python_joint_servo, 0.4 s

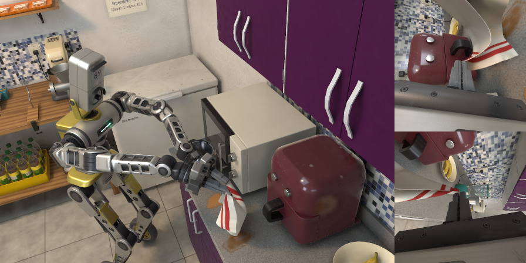R joints 111 17 -125 33 -65 23 -81, 804 -238 314, 94 11 -33, 33 4 94, 2. L joints 99 -10 -116 41 -133 34 -10, 742 -77 185, 92 -19 -34, -33 7 -94, 1. Torso joints 389. Camera 1153 -992 1163, -39 71 -59, 90 42 -10
right.servo_j([1.943, 0.303, -2.173, 0.574, -1.126, 0.395, -1.416])
right.gripper.move(0.002)
left.servo_j([1.728, -0.168, -2.031, 0.714, -2.329, 0.592, -0.177])
left.gripper.move(0.001)
torso.move(0.389)

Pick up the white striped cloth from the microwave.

right.servo_j([1.897, 0.361, -2.164, 0.620, -1.130, 0.381, -1.446])
right.gripper.move(0.000)
left.servo_j([1.646, -0.229, -2.048, 0.732, -2.373, 0.671, -0.102])
left.gripper.move(0.000)
